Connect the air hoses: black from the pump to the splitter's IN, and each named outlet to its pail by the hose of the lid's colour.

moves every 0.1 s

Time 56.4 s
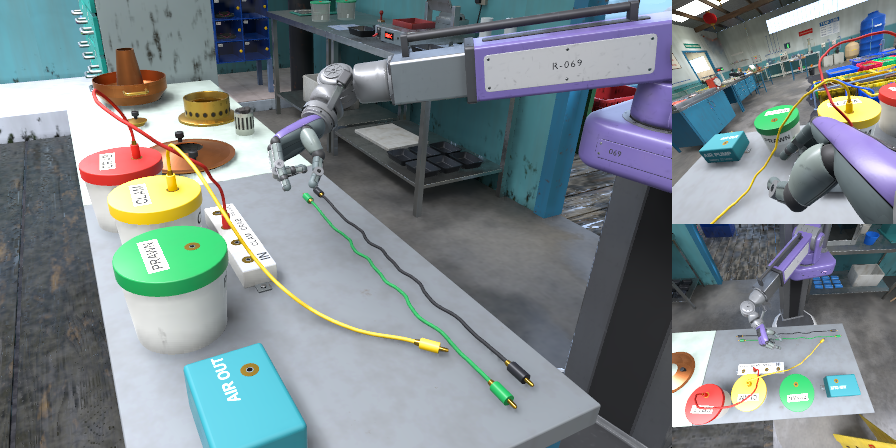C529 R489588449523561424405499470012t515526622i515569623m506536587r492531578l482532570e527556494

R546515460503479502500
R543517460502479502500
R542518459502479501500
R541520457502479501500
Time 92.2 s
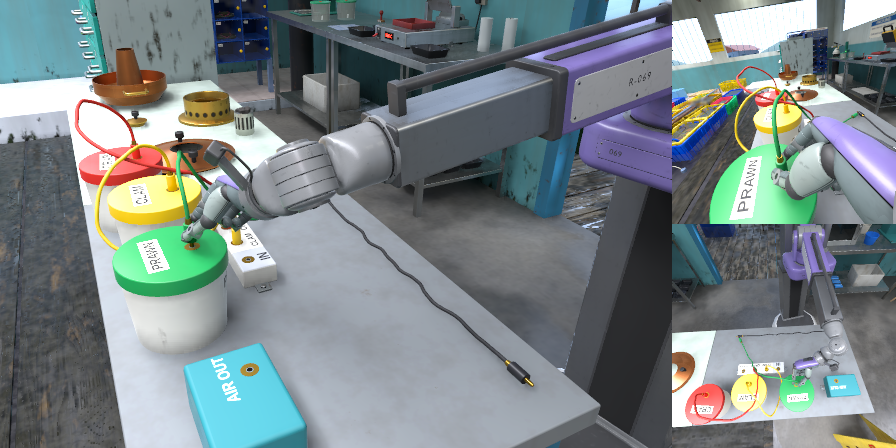C529 R451590414428570496490496599000t515539622i516563622m507533570r492529564l483531556e514555401

R499507500t499520491i503480494l501500501
R499507500t500523489i504476492
R499506500t500526487i504473490
Rt501529485i506470489
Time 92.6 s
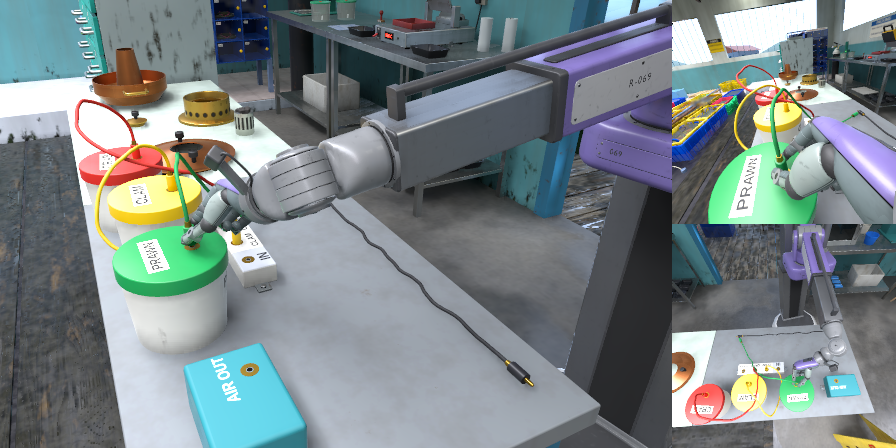C529 R451591414428569496490496599000t516539622i517563622m507533570r492529564l483531556e514556401

Rt501532482i505467486
hold
Rt501531483
hold
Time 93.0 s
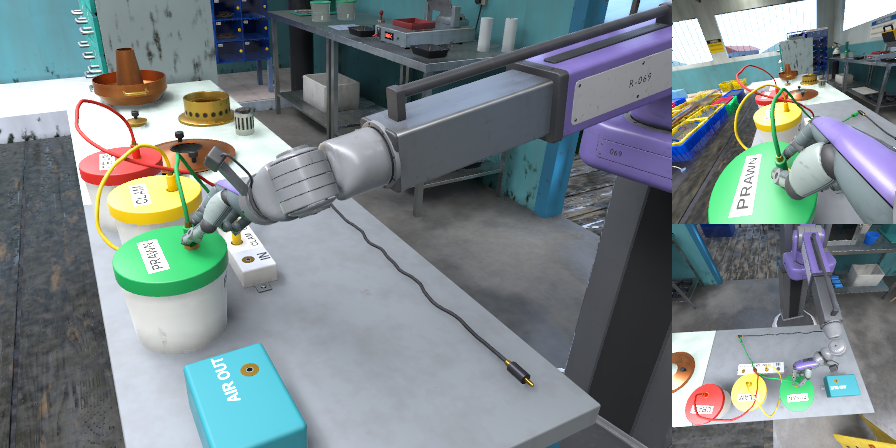C529 R451591414428569496490496599000t516539622i516563622m507533570r492529564l483531556e514556401

hold
R500506500
R500507500
R499509500
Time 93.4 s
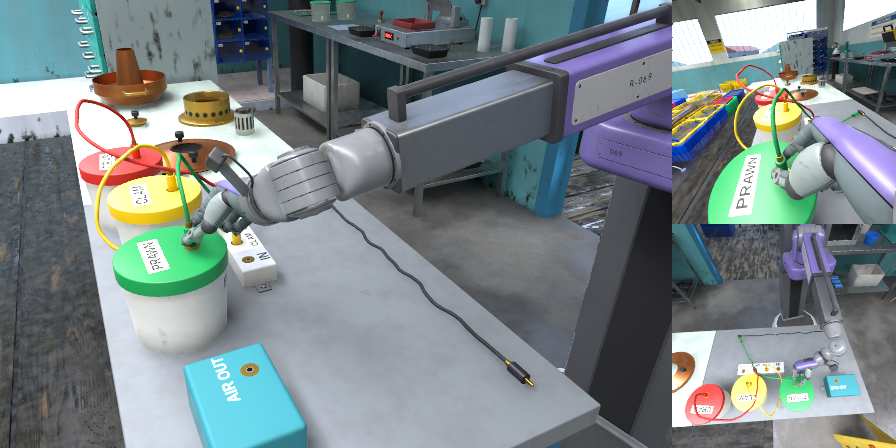C529 R451591414428569496490495599000t516539622i516563622m507533570r492529564l483531556e514557401

R499511500t500531483
R499513500t504533481i505468487
R499514500500500499500
R498513499
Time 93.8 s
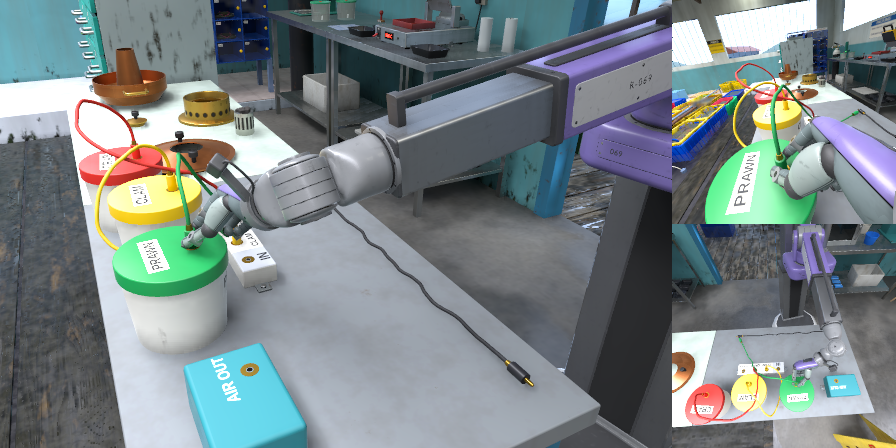C529 R451593414428569496490495599000t519540622i517563623m507533570r492529564l483531556e514558401

R498511499
hold
hold
R498509500
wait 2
R499503500t499516492i501482495l500500501
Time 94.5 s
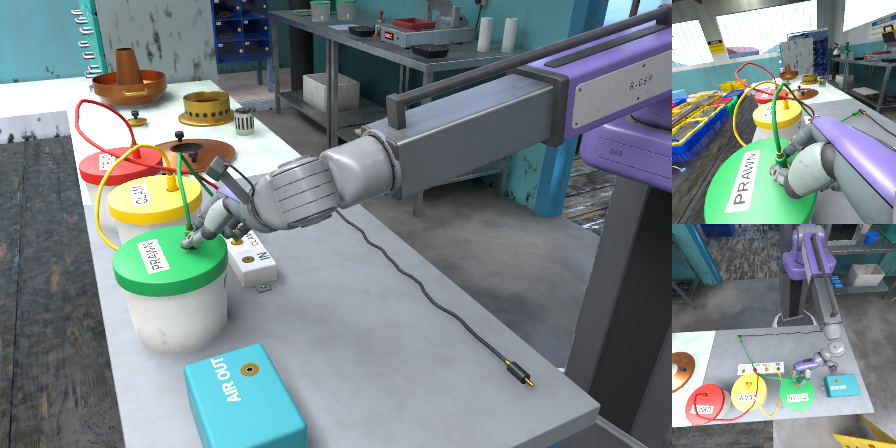C529 R451594414428569496489495599000t520541621i517564623m507533570r492529564l483531556e514559400

R500498501t499500500i500501500r500500501l500500499
R500497501t500499500r501500500l501500500
Rr500500499l501500500
R501498501t500500499i501500500r500500499
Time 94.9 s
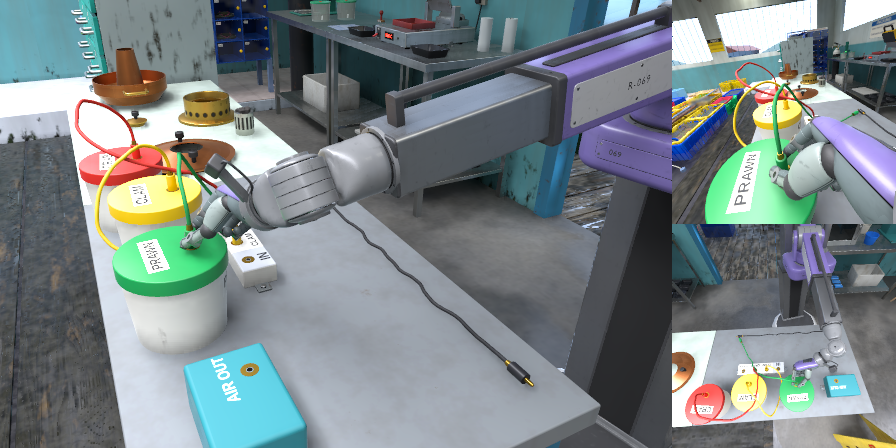C529 R451593414428570496490495599000t520539622i517566623m507533570r492529564l483531555e514558401

R502497501t500499499i500501500m500500501r499500500l500500501
R508496501t500495500i500504501m500500502r500500501l500500502
R516494503t498487500i499507500m500501508r500500503l500498505
R525488507501499497500t496488501i498505500m499502511r499501509l500500506
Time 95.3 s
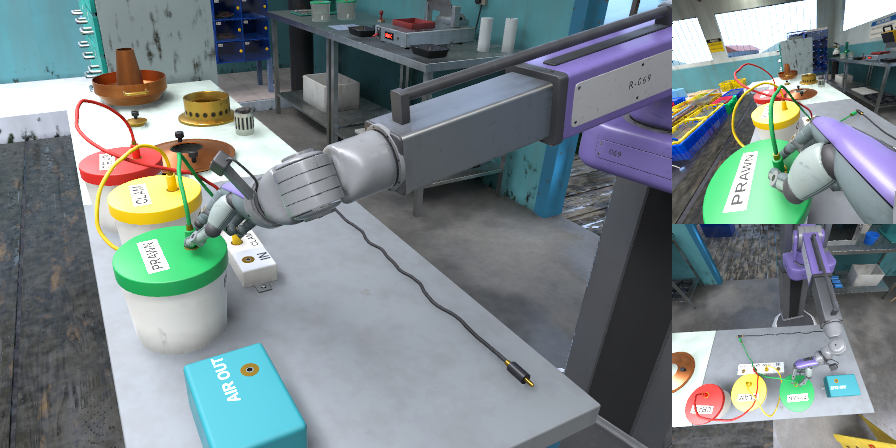C529 R453592414429570496490495599003t519534621i517570623m507533573r492529566l483531557e516557401

R531482513503497494500t497492501i498502500m499502511l500500507
R532484523506495489500t498498500i499499499m499502508l500501506
R530491533509494486500t499500500i499498500r500502505l499502505
R527498539510494483500i500497500m500501503r500501503l499501505
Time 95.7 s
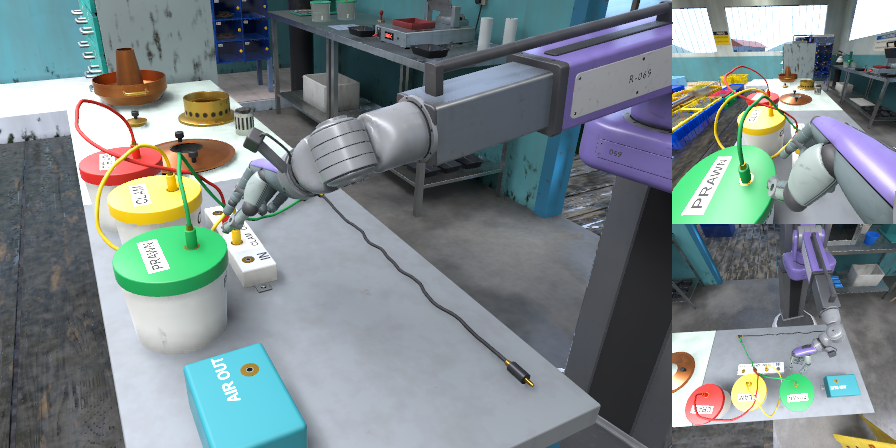C529 R465587422438578497483490598012t516526622i516571623m506535585r491530574l482531565e526550408

R524502541510493483500m500501502r500501503l500501504
R522505543510493483500l500500504
R520507543510493483500l500501502
R519508544510493482500r500500501l500501502
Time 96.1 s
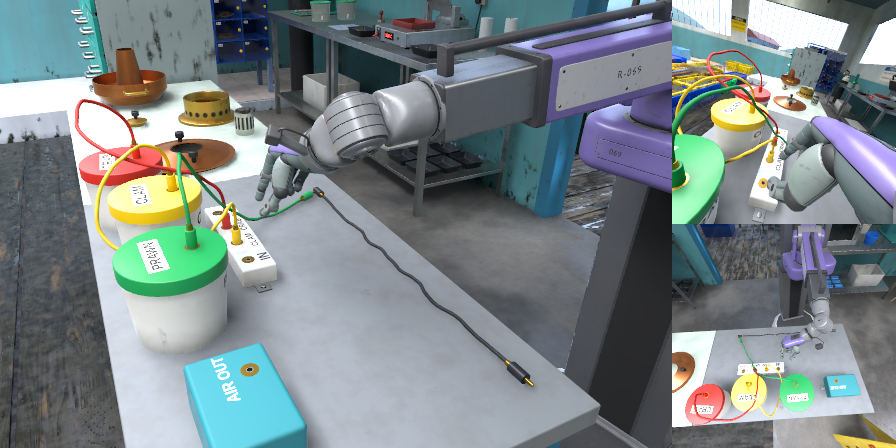C529 R475589438457590504471482594012t516526622i516569623m506536586r491531578l482532569e531547421

R517509544509493483500
R515510545509494483500
R514512545510494483500
R512512545510493483500
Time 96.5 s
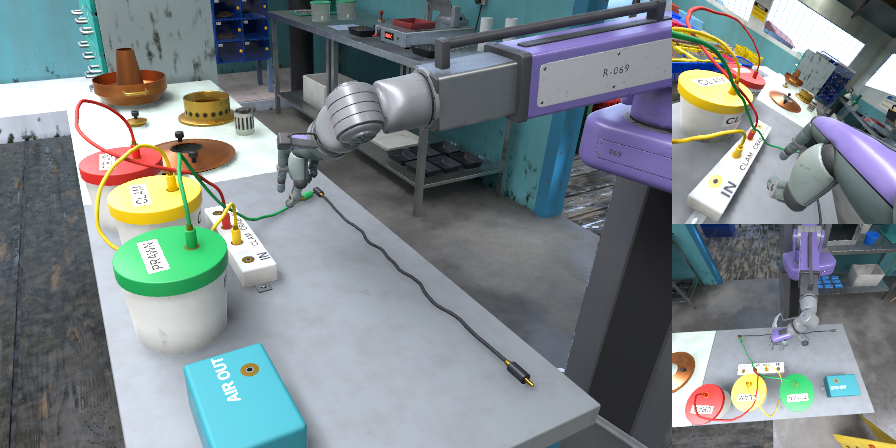C529 R482594455479597512458480588012t516526622i516569623m506536586r491531579l482533570e531548434

R510513545510493483500
R508514546510493483500
R507515546510493482500
R506515545510493483500
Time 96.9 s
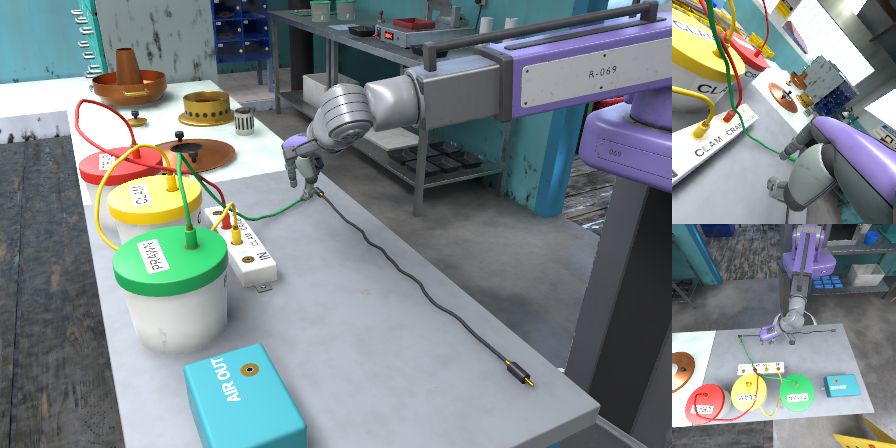C529 R486599473500597524445480581012t516526622i516569623m506536586r491531579l482533570e529552446

R504515545510493483500
R503516545510493483500
R501517546510493483500
R499517545510493483500
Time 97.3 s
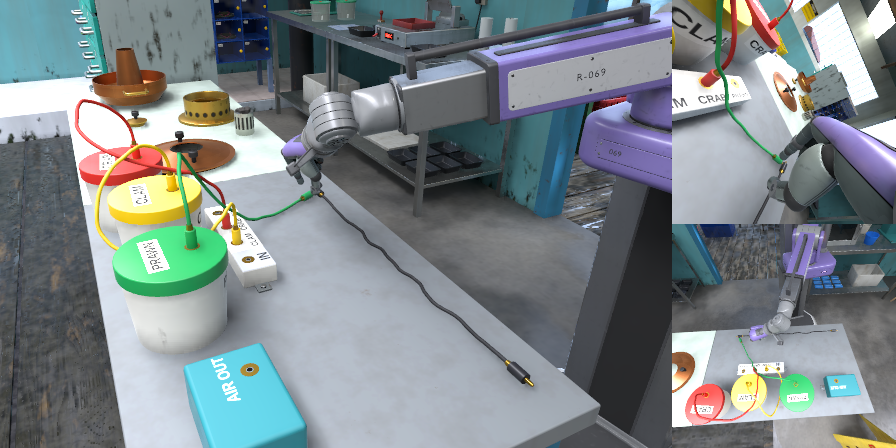C529 R488605491519591537433484573012t516526622i516569623m506536586r491531579l482533570e524558458

R498519545510493483500
R496519544510493483500
R495520544510493484500
R493521542510493484500
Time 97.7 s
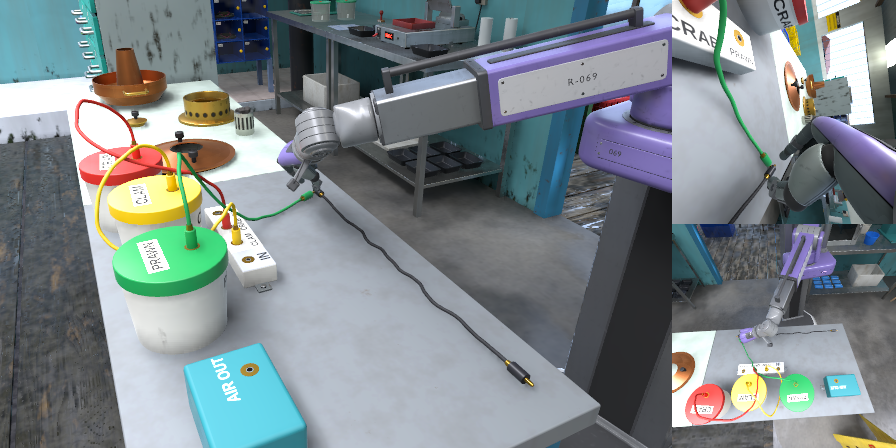C529 R487613509534579550424492564012t516526622i516569623m506536586r491531579l482533570e517567469

R492521538509493485500
R494518530507495488500
R496513519505496492500
R499507509503498496500
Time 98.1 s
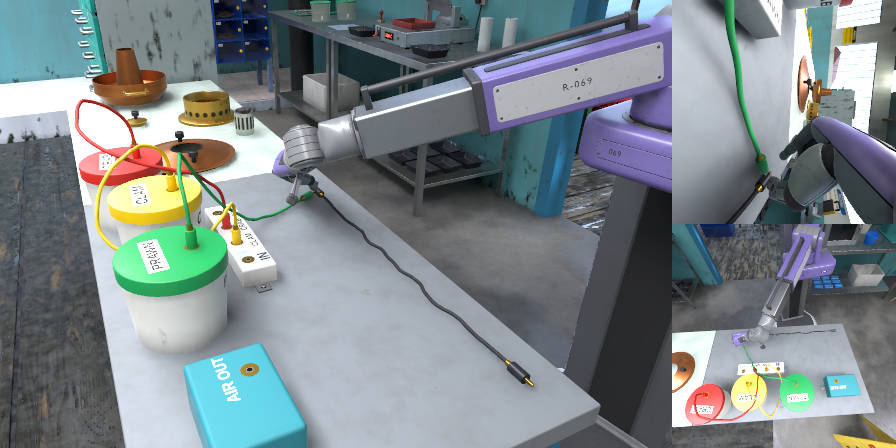C529 R485619522543567560419500558012t516526622i516569623m506536586r491531579l482533570e511575476

hold
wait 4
R500499499
hold
hold
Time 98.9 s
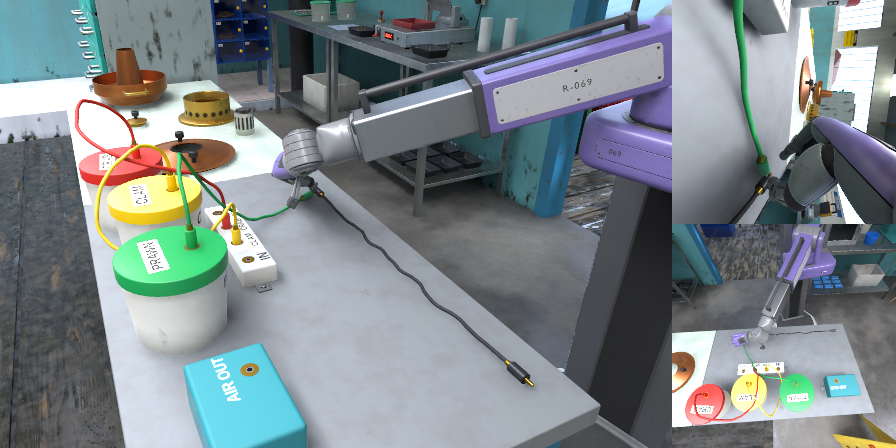C529 R484620522543566561418500558012t516526622i516569623m506536586r491531579l482533570e511576476

R501499499
hold
hold
R500503500
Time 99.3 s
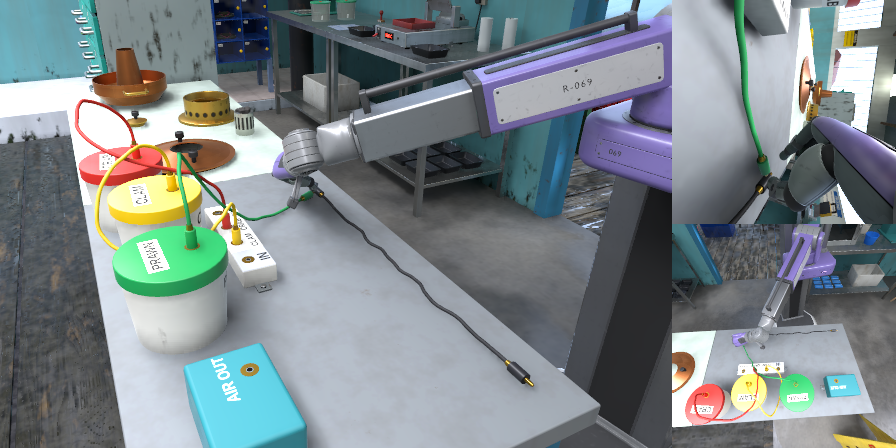C529 R485620522543566561418500558012t516526622i516569623m506536586r491531579l482533570e511576476

R499508500
R498512500
R498513500t500502500i500496500
R500512500t499505500i500493499
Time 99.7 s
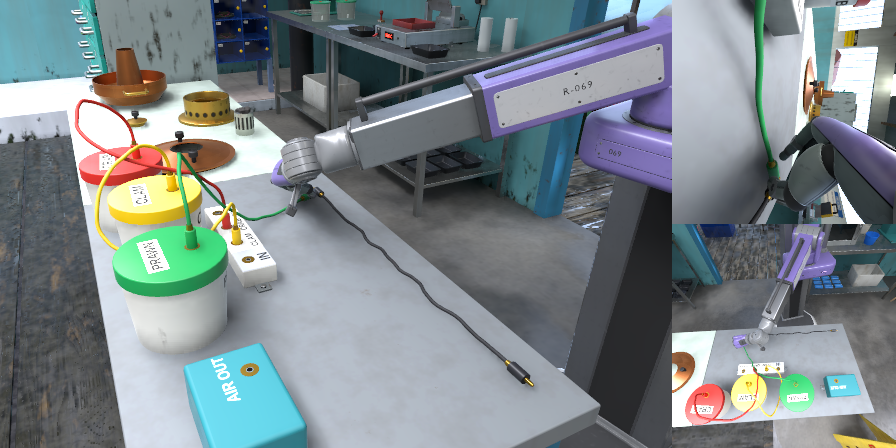C529 R484625522543566561418500558010t516527622i516567623m506536586r491531579l482533570e510580476

R501509500
R501505500t499505500i500496499
Rt501504500i500499500
Rt502505500i500501500
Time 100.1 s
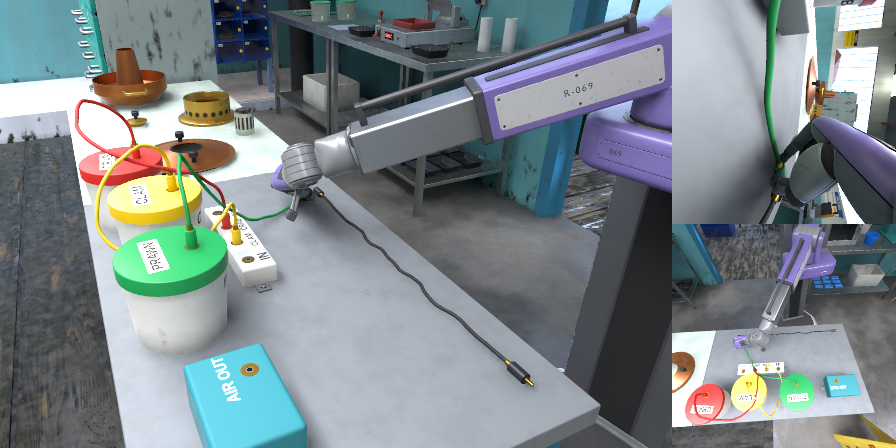C529 R484626522543566561418500558003t513532622i516562622m506536586r491531579l482533570e510582476

Rt502505500
Rt502506500i500499500
R500500501i501496499
Rt502502499i500499500r500500499
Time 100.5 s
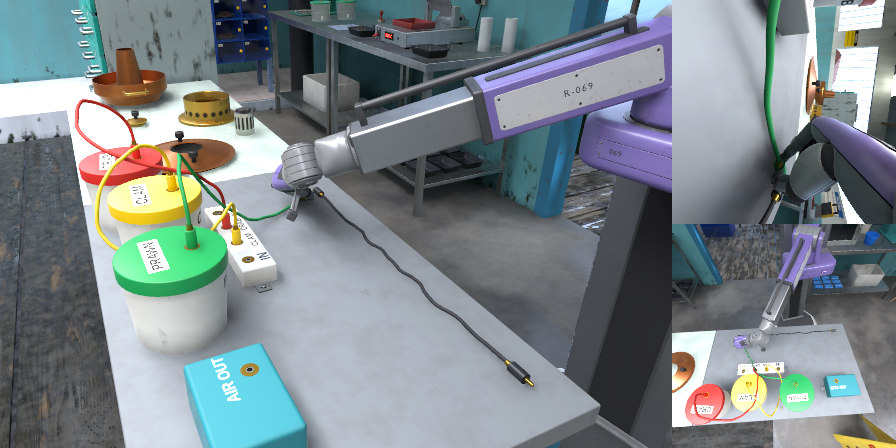C529 R484626522543566561418500558000t513534623i516562622m506536586r491531579l482533570e510582476

Rt504514494i502486496m500499498r500500497l501499499
Rt505526487i504474491m500498496r500499496l501499497
Rt506533482i506466485m500498496r500499496l502499496
Rt506531483m500498496r500499496l502499496
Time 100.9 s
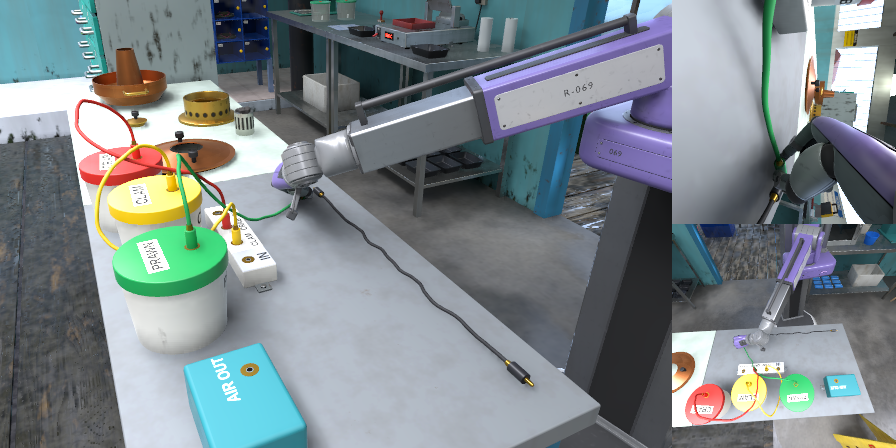C529 R484626522543566562418500558000t513538621i518561622m506535583r491530575l483532566e510582476

R500502499499500500500t506530484m501498496r500499496l502500496
Ri505467485m501499496r500499496l501499496
Rm500499496r500499496l501499496
Rm500499496r500499496l500499496
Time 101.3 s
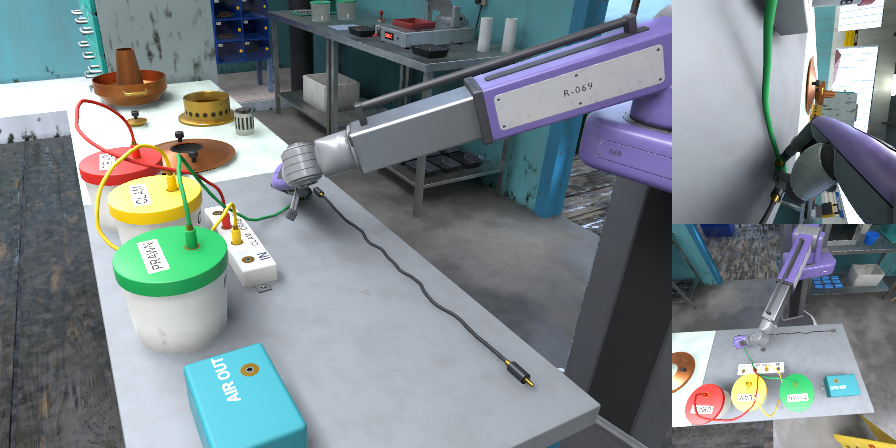C529 R484626522543566561418500558000t512537621i516561622m507534579r492529571l484530561e510582476

R500499500498499501500t508530484m500499496r500499496
R499496500496499502500m500499496r500499496l500500498
R497491498492499504500m500499496r500500496l500501498
R493486496487499507500t506523489i504474490m500499496r500500496
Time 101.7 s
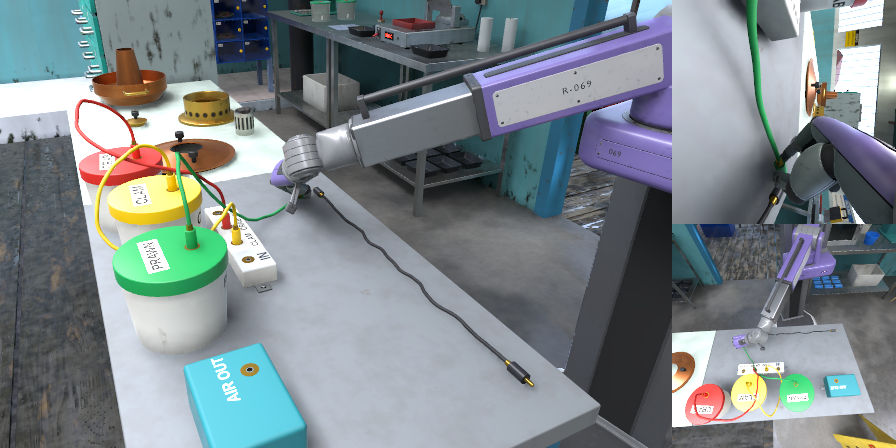C529 R483625521540572557418501557000t513537621i517561622m507532574r492528567l483531558e511579478

R490483494484499509500t505515494i502483495m500499496r500500496l500501498
R487483493482498511500t505513495i502485495m500500496r500500496
R486484492482498511500
R485485492482498511500t503515494i502482495l501500501
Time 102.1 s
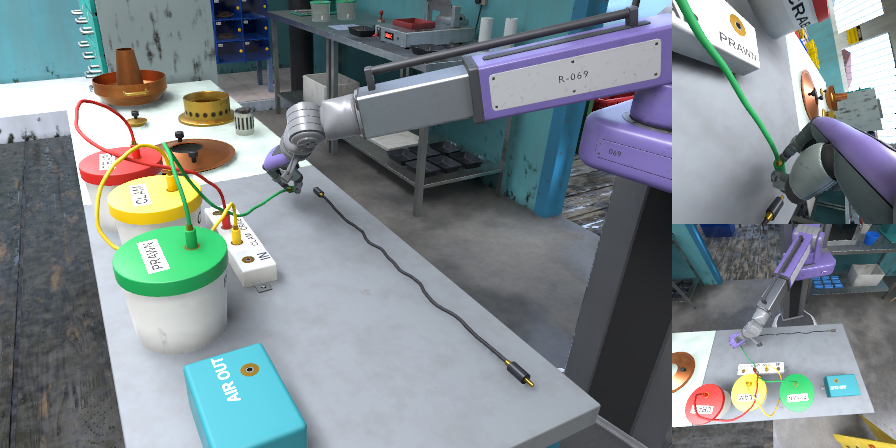C529 R477619518528588539416503554000t515536622i517561622m507532570r492528564l483531556e512568483

R486486493482498510500t502514495i502485496
R485487492481498510500
R485487492481498511500t503519492i503482494
R485487492482498511500t503523490i503480493
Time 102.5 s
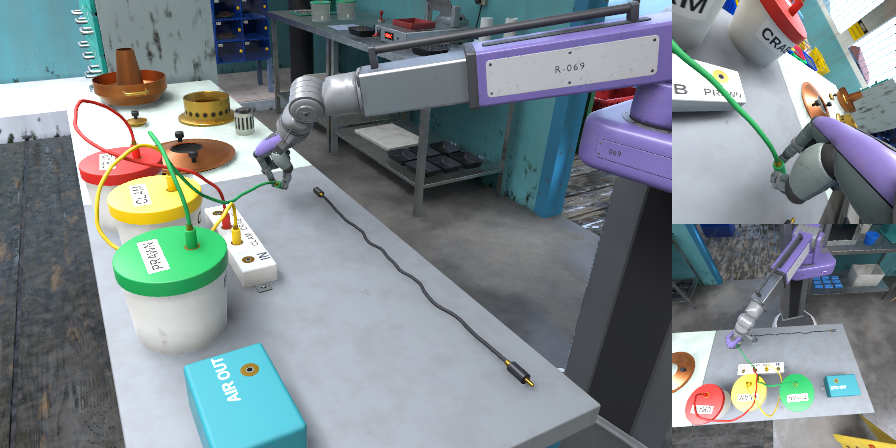C529 R470615514514598516414504551000t514535622i516560622m507532570r492528564l483531556e513560490

R486489491482498511500t504526488i504476491r500501499
R485489491481498511500t505529486i505473489
R484490491481498511500t506531484i506470487
R484490492482498511500t506532483i506468486
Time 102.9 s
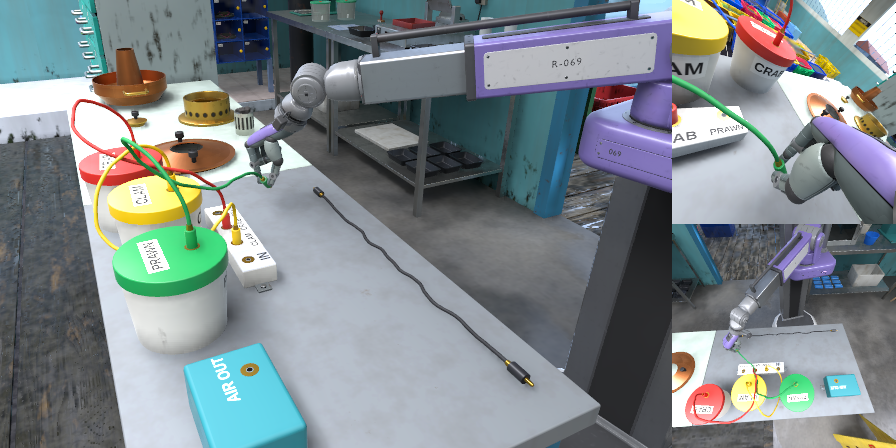C529 R464611510500600492412504548000t514536622i516560622m507532570r492529564l483531556e514556497

R485491491482498511500
R485492491481498510500
R485492491481498510500
R484493490481498511500
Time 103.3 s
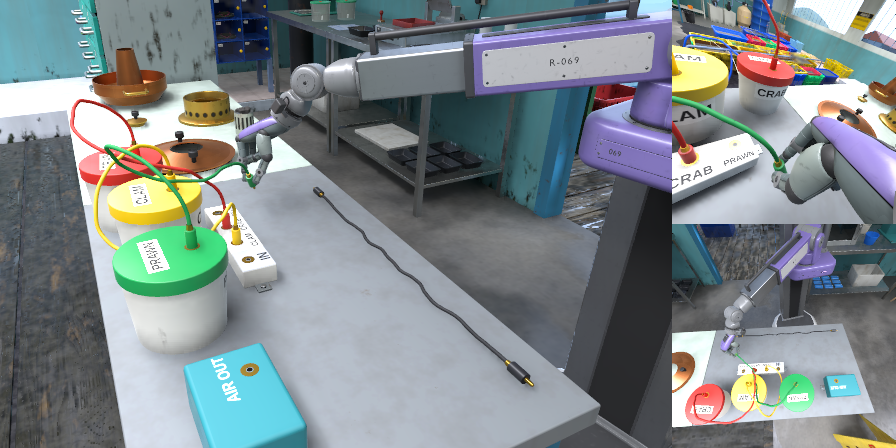C529 R457608505488594469411503545000t513536622i517560622m507532570r492529564l483531556e514557504

R484494490481499511500
R484495489481499511500
R484496489482498510500
R485498489482498510500
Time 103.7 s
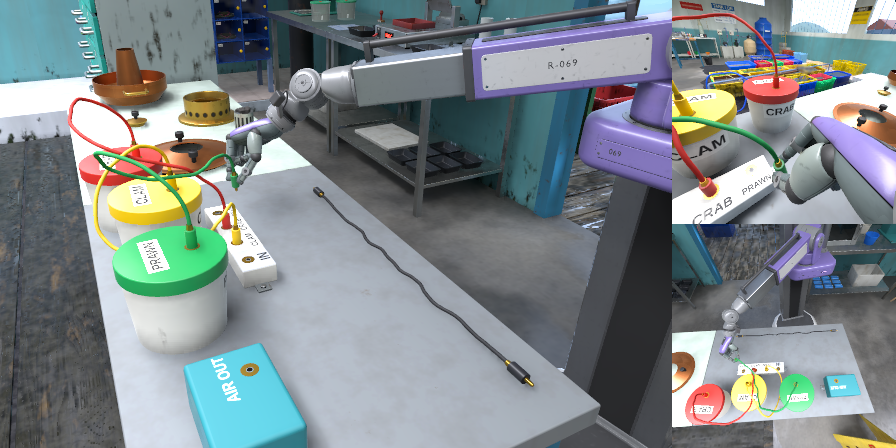C529 R450606500477581447409501542000t513536622i517560622m507532570r492529564l483531556e512561510

R488500490485498509500
R492501491488499507500
R496501494493500504500t506529485i505472488
R499501497496500502500t505521490i503480493r500500498
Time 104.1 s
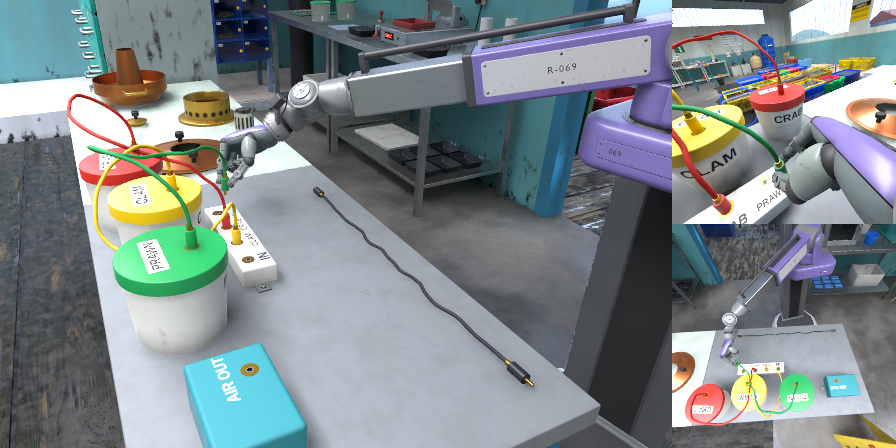C529 R447606497471571436409500541000t513536622i516560622m507532570r492529564l483531556e511567513

Rt504515494i502486496m500500499
hold
hold
hold
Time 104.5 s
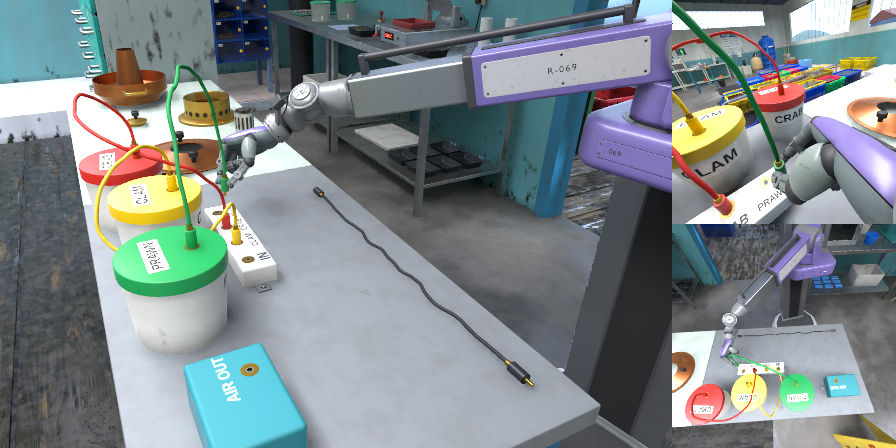C529 R447606497471570435409500541000t514535622i516560622m507532569r492529564l483531556e511568513

hold
hold
hold
hold
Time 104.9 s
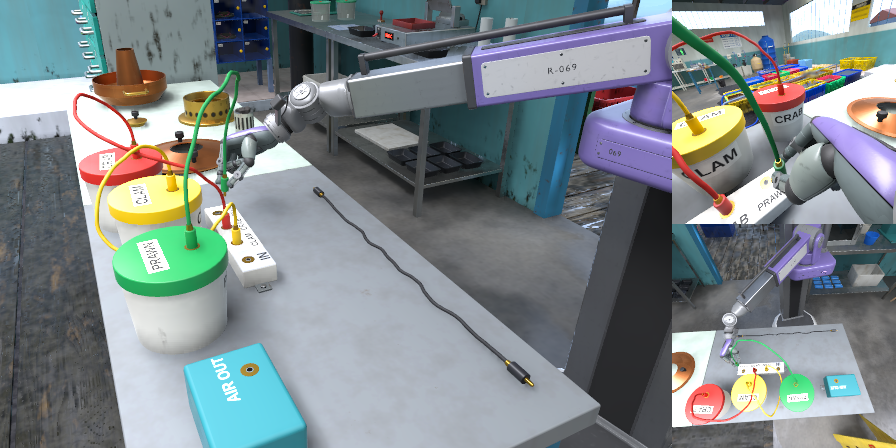C529 R447606497471570435409500541000t514535622i516560622m507532569r492529564l483531556e511568513

hold
hold
R498501494500500498500
R495503488500500496500
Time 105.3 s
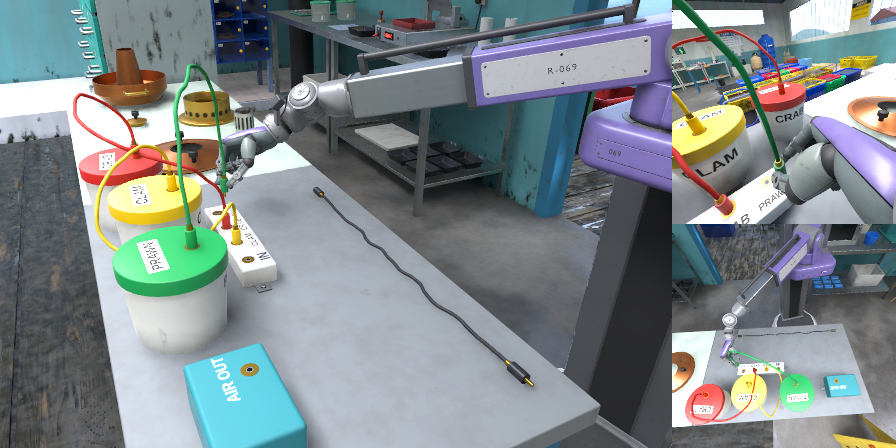C529 R446607496472571435409501541000t514535622i516560622m507532569r492529564l483531556e511568513

R492505482500500495500
R492507480500500494500
R494509484
R497509491500500497500
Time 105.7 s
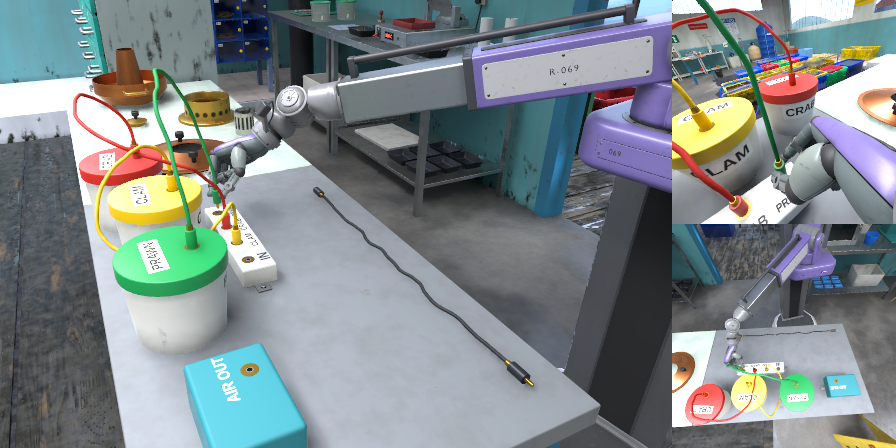C529 R444610490476572435409507541000t514535622i516560622m507532569r492529564l483531556e506568507

R500508497
R500506499
R501506500
R501505500
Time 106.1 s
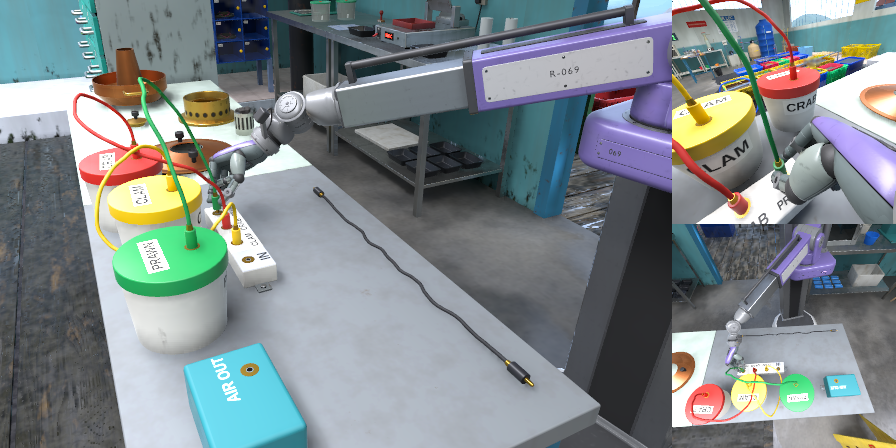C529 R443613489477572435409508541000t514535622i516560622m507532569r492529564l483531556e505570506

R502506499
R501507499t502519492i502482494m500500501
R501507498t502522491i503479493
R501506499t503525489i504475491
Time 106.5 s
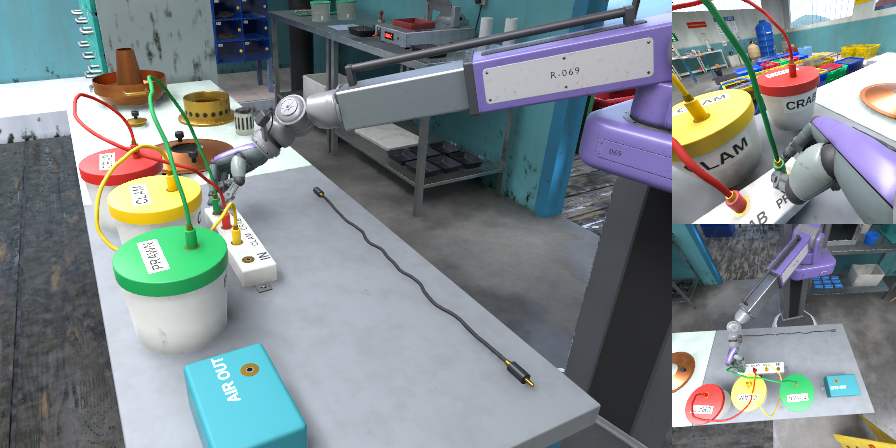C529 R443614489477572435409508541000t514536622i516560622m507532570r492529564l483531556e505572506

Rt504528487i505472489
R501505499t504531484i505470486
Rt504532483i504469486
hold
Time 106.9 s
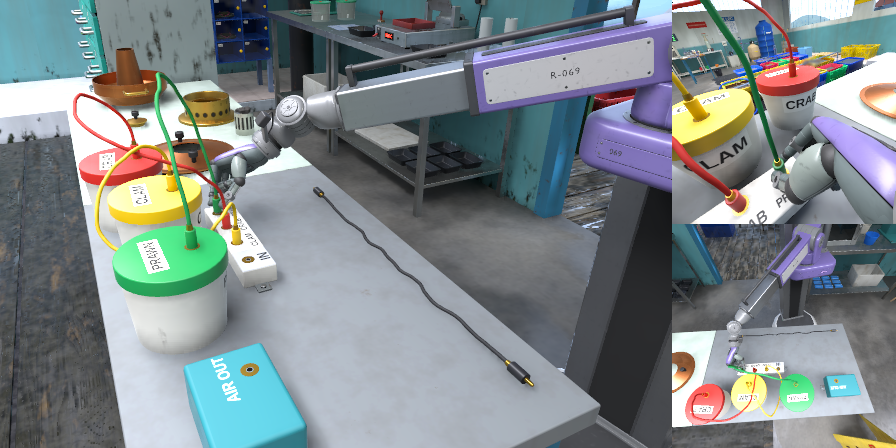C529 R444614489477572435409508541000t515536622i517560622m507532570r492529564l483531556e505572506

hold
hold
hold
hold
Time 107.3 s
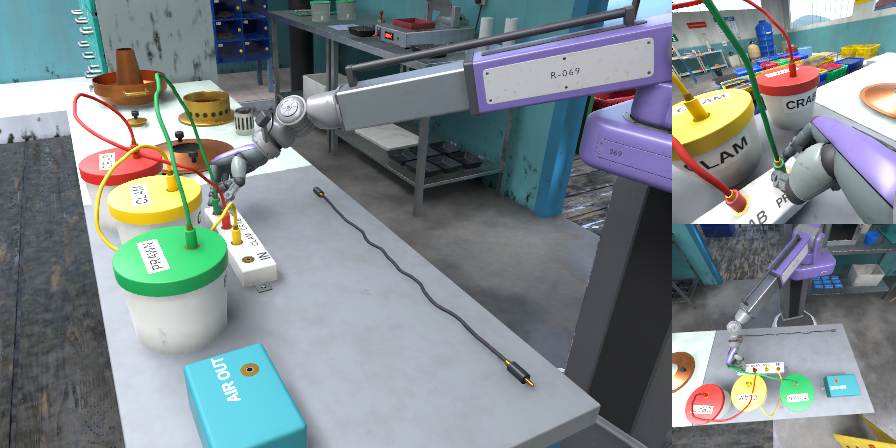C529 R444614489477572435409508541000t515536621i517560622m507532570r492529564l483531556e505572506

hold
hold
R501506498
R501507498
R501509498i506467485
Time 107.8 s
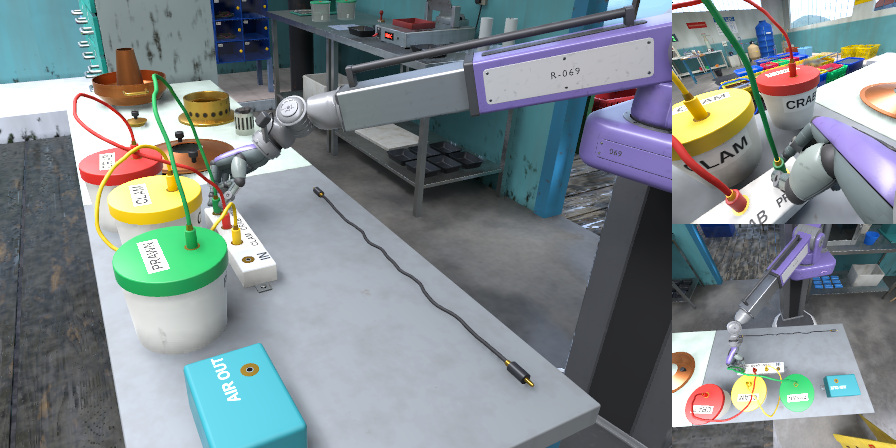C529 R444614489477572435409508541000t515536621i517560622m507532570r492529564l483531556e505572506

R501511498
R501513498
R501512498
R502512497
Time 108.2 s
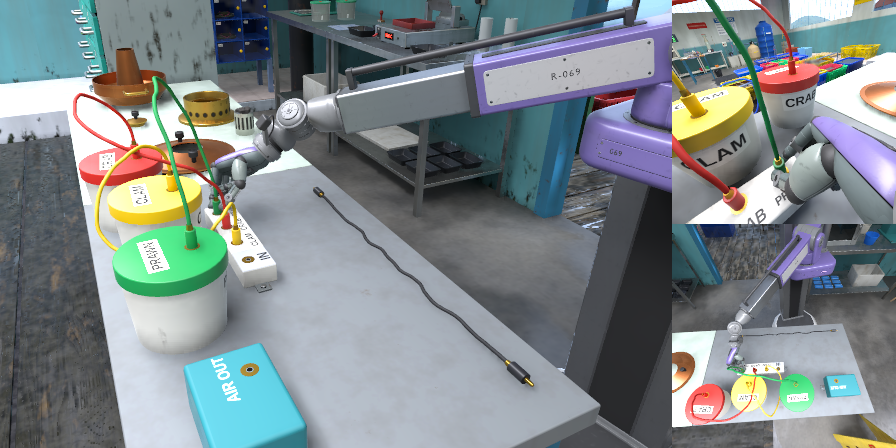C529 R444616489476572435409507541000t515537621i517560622m507532570r492529564l483531556e505574506

R501512497
R501512497
hold
hold
R501508497
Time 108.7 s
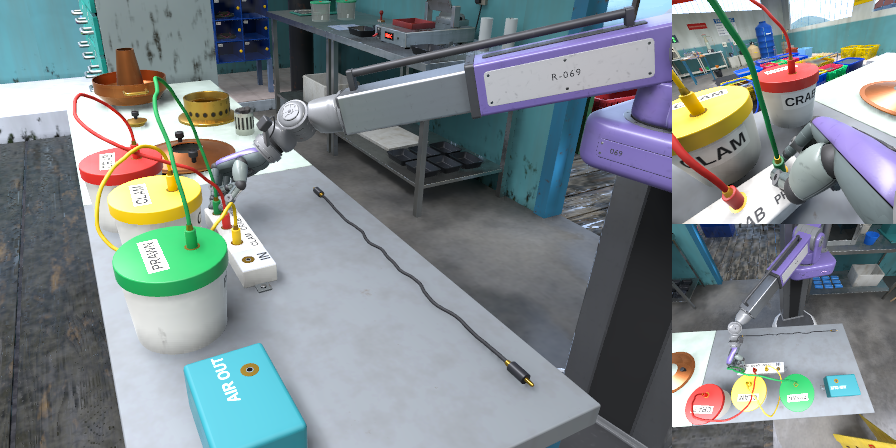C529 R444616489476572435409507541000t517537621i517561622m507532570r492529564l483531556e505574507

R501504498t502524489i504474491r500500499
R500501499t500508497i501491498
R501498499t500499500i500501500r499500500l500500499
R501498499r499500500l500500499
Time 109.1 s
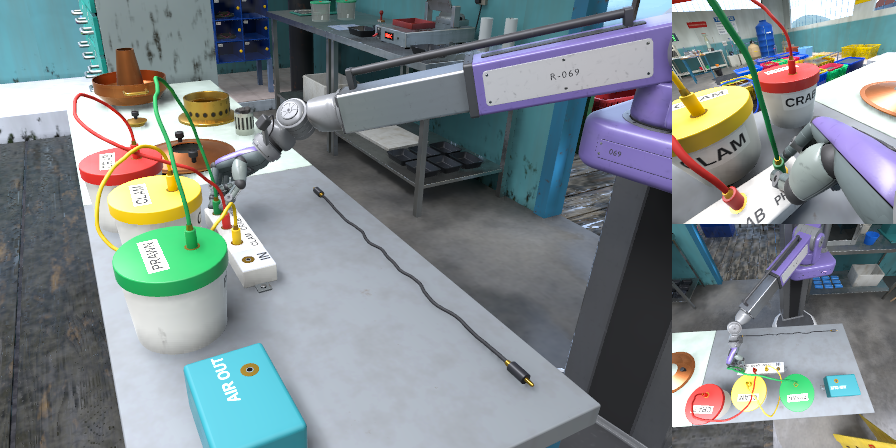C529 R444616489477572435409508541000t516535621i516562622m507532570r492529564l483531556e505573507

R501498499t501500500i500501500r500500499l500500501
R501498500t501500500r501500500l500500501
R501497501t501498499i500502500
R504496507t500492500i499506501m500500504r500500503l500500502
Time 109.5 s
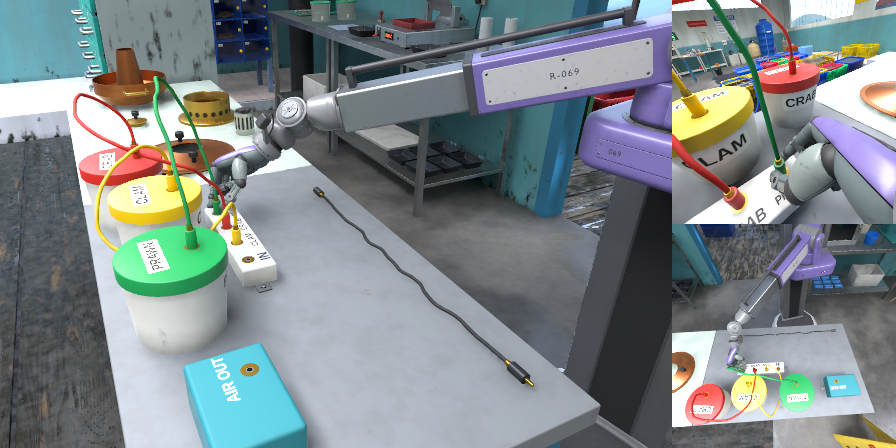C529 R444615489477573435409508541000t517534621i516564623m507532570r493529564l483531556e505573507

R508494514t499491500i499508500m500501507r499500503l500500508
R514485520t499494501i499504500m500500509r499501509l500500510
R521475521m500503510l500501510
R534471509501501499500m500502506l500501506
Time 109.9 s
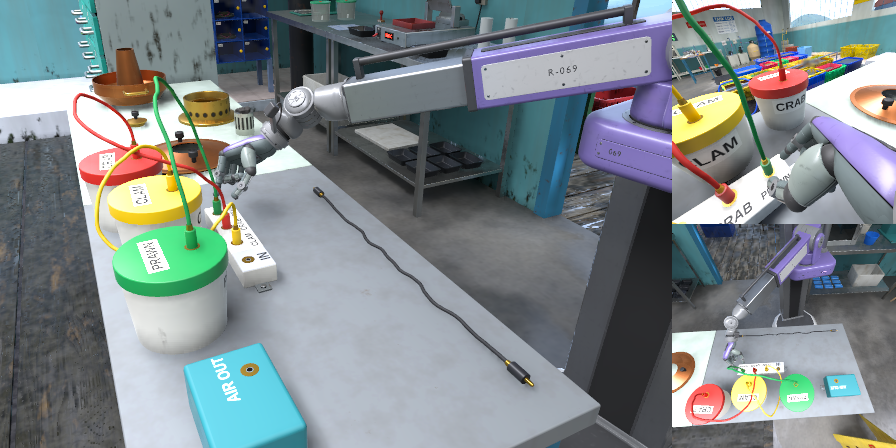C529 R449610496477572435409508541010t516526622i515570623m507533580r492529573l483531565e510568512

R544474494501503496500t499500500m499503506r500501503l499501504
R549482480500507492500i500499500r499501503
R546489474500511488500l500501502
R541495471501513485500m500501502l501501502
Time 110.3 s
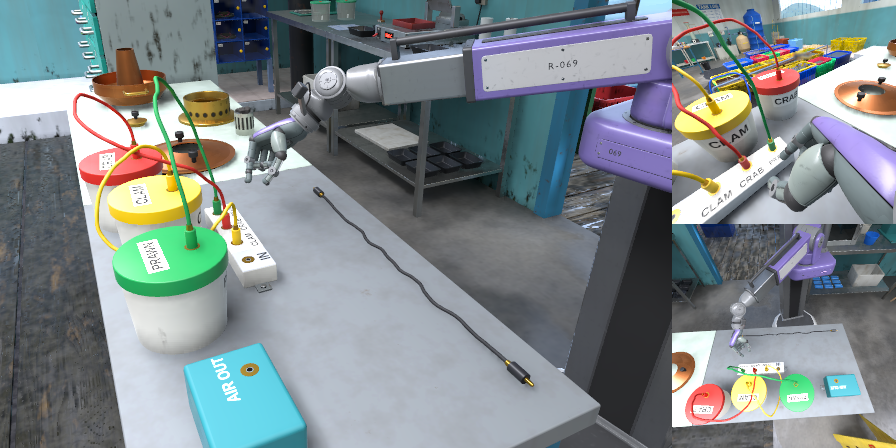C529 R466603491478575437414516549011t515526622i515569623m506536585r491531577l481532569e526558504

R538498471501513483500
R535500471501513483500
R534500470501514484500l500500501
R533501469501514484500
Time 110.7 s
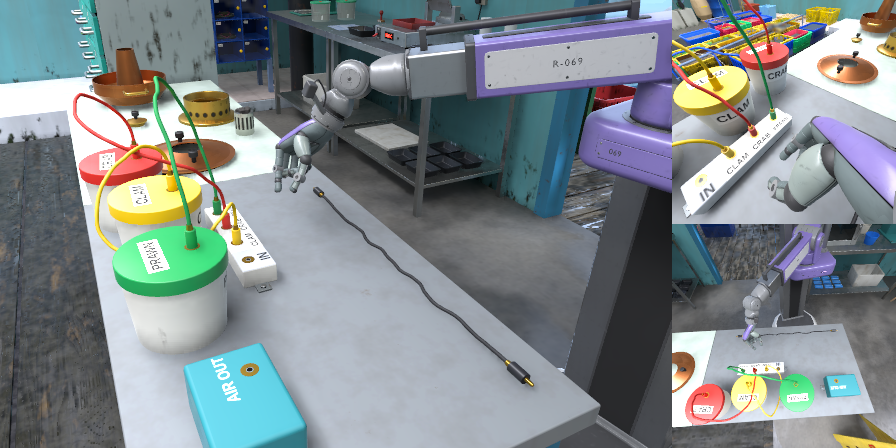C529 R480603480484580442430532563011t515526622i515569623m506536587r491531578l482532570e535552489

R533501469501514484500l500500501
R532502469501514483500
R532503469501514483500
R531504468501513483500
